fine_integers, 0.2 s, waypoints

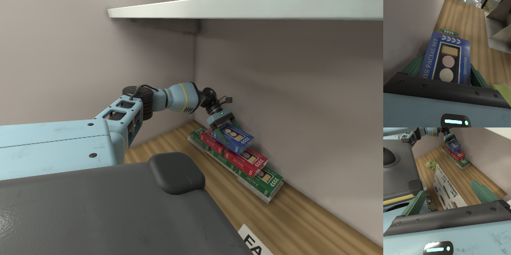R 247 -234 490, 22 78 -58, 96 -26 1, 110. L 534 406 147, 13 -81 -57, -99 -17 1, 96. Base. Head 59 37. Camera 132 75 560, 41 69 -60, 86 -51 0
24686,-23378,48999,-18967,-14536,-9868,11000,53362,40635,14716,17952,-15122,9354,9564,0,0,0,10367,6404

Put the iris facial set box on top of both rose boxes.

24646,-23406,48991,-18960,-14536,-9869,11000,53319,40607,14724,17965,-15126,9352,8362,1,0,0,10367,6399
